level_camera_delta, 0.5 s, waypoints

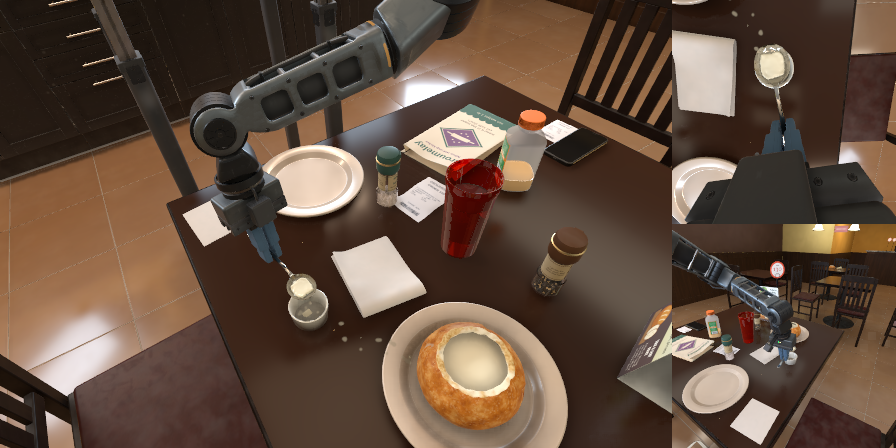R -147 493 412, 13 98 -17, -76 -1 -65, 8. Camera 592, -5 73 68, 100 7 0

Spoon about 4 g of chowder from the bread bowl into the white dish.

R508494494530501524492
